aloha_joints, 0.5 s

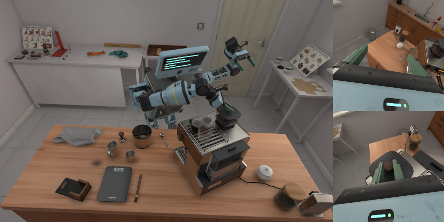R joints 144 13 -85 67 -68 58 2, 585 69 444, 44 68 -58, 85 -53 2, 24. L joints 156 79 -59 117 -91 106 39, 343 431 494, 88 8 -46, 9 -100 1, 110. Torso joints 444. Base. Camera 1082 -596 1075, -66 36 -66, 46 89 3
[2.723, 1.380, -1.031, 2.046, -1.587, 1.844, 0.688, 1.00, 2.509, 0.233, -1.475, 1.167, -1.189, 1.021, 0.031, 0.22, 0.444, 0.000, 0.000, 0.000]

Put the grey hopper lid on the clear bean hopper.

[2.723, 1.379, -1.031, 2.045, -1.588, 1.844, 0.687, 1.00, 2.511, 0.244, -1.484, 1.193, -1.206, 1.004, 0.052, 0.00, 0.443, 0.000, 0.000, 0.000]
